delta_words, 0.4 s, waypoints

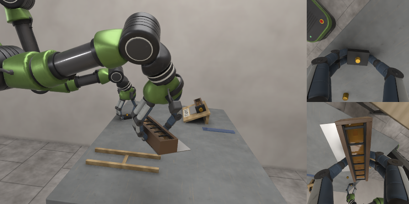R 18 216 513, -10 97 22, -91 0 -41, 38, tips 0 -26 145, 12 29 146, -12 29 146. L -111 391 1119, 0 100 0, 80 0 60, 47, tips 0 33 146, 12 -32 147, -12 -32 147. Base. Camera 408, 2 27 96, 100 -7 0

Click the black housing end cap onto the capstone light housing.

R up 2 tipaway 0 close 15t500528489i500476493m500476493 L up 6 away 1 close 17t500468487i500526492m500526492 B500500500
